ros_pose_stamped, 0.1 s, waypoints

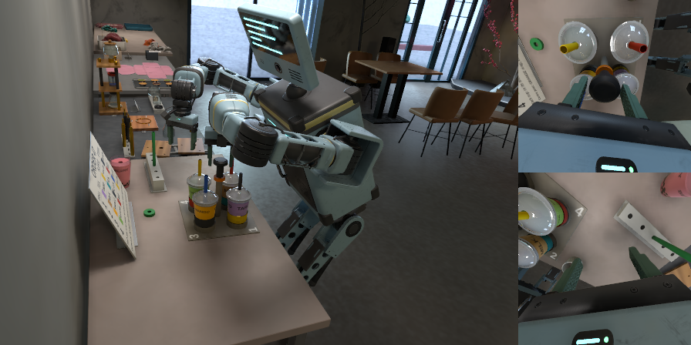R 453 -215 203, 1 0 -100, 75 -66 1, 85. L 365 4 223, 0 0 -100, -95 30 0, 59. Base. Camera 715 1095 784, -37 -81 -46, -93 37 10
right_pose: {position: {x: 0.4526, y: -0.2146, z: 0.2030}, orientation: {x: 0.911, y: 0.411, z: 0.002, w: 0.003}}
right_gripper: {position: 0.0846}
left_pose: {position: {x: 0.3645, y: 0.0044, z: 0.2229}, orientation: {x: 0.592, y: -0.806, z: 0.000, w: 0.003}}
left_gripper: {position: 0.0592}
base: {forward: 0.0000, left: 0.0000, turn_left: 0.000}

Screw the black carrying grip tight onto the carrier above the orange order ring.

right_pose: {position: {x: 0.4526, y: -0.2146, z: 0.2031}, orientation: {x: 0.910, y: 0.415, z: 0.004, w: -0.002}}
left_pose: {position: {x: 0.3645, y: 0.0050, z: 0.2228}, orientation: {x: 0.590, y: -0.807, z: 0.000, w: 0.003}}
left_gripper: {position: 0.0462}
base: {forward: 0.0003, left: 0.0005, turn_left: 0.000}
